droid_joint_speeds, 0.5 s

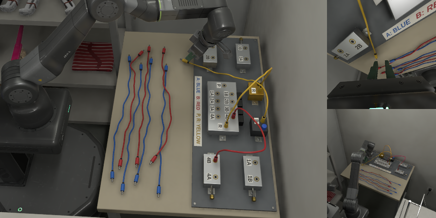R joints -17 55 43 19 101 47, 637 180 880, -38 22 -90, -50 -87 0, 20. Torso joints 329. Base. Camera 584 -811 1948, -3 57 -82, 100 5 0

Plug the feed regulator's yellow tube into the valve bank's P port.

[0.04, 0.32, -0.40, 0.19, 0.29, 0.02, 0.82, 0.000, 0.000, 0.000, 0.000]
